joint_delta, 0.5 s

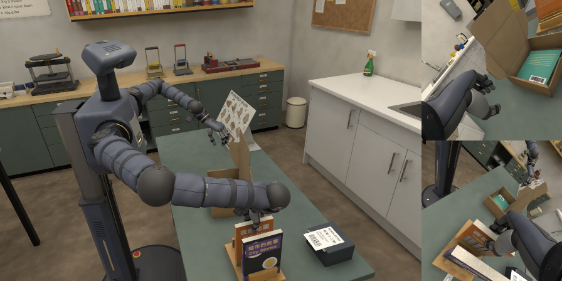R joints 103 59 -123 71 -39 80 73, 506 -380 991, 0 0 -100, -26 96 0, 10, tips 16 32 124, 21 58 126, 4 57 125, -13 55 122, -27 53 109. L joints 72 75 -90 127 53 -36 32, 471 218 978, 14 -10 -98, -81 56 -18, 36, tips 15 -22 124, 21 -72 125, 4 -72 125, -13 -73 122, -27 -75 109. Torso joints 748. Base. Camera 348 -1027 1664, 6 88 -47, 99 -10 -6

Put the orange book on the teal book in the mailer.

R602520530557487560617490t504531485i499482493m501490496r501495498l500499499 L500499500499501500500499t500500500i500500500m500501500r500500500l500500500
